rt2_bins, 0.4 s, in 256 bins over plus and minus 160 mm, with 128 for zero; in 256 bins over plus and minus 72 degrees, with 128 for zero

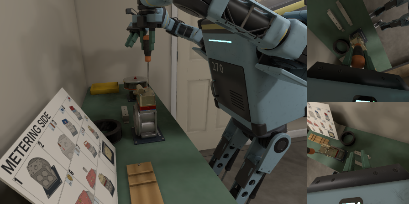R 466 -282 1212, 54 35 -77, 54 -84 0, 20. L 411 -69 1212, 1 -1 -100, -70 71 -1, 29. Base. Camera 556 735 1276, -19 -92 -35, -98 21 -3

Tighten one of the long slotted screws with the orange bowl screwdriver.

0 128 128 128 128 128 128 210 128 129 129 128 127 56 229 128 128 128
